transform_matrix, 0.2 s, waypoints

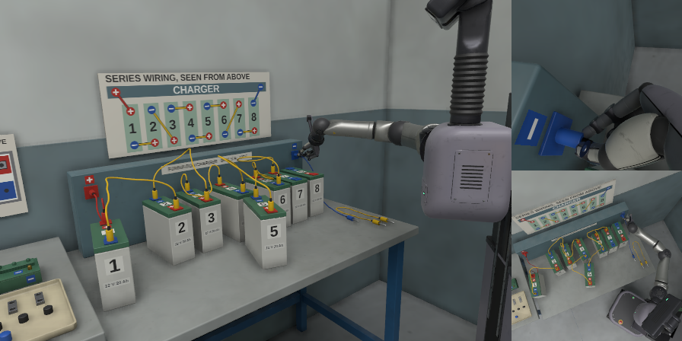R 538 -588 214, 84 -20 -50, -49 -66 -57, 0, tips 10 30 105, 13 47 106, 5 37 59, -8 34 52. Base. Camera 244 927 503, 31 -92 -22, -95 -31 -4
matrix: 0.216 -0.495 0.842 0.538 -0.727 -0.657 -0.200 -0.588 0.652 -0.569 -0.501 0.214; gripper: 0.000; thumb: 0.010 0.030 0.105; index: 0.013 0.047 0.106; middle: 0.005 0.037 0.059; ring: -0.008 0.034 0.052
base: 0.000 0.000 0.000

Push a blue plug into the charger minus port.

matrix: 0.214 -0.489 0.845 0.546 -0.725 -0.660 -0.198 -0.592 0.655 -0.570 -0.496 0.213; thumb: 0.013 0.033 0.104; index: 0.015 0.042 0.105; middle: 0.005 0.037 0.060; ring: -0.008 0.034 0.053
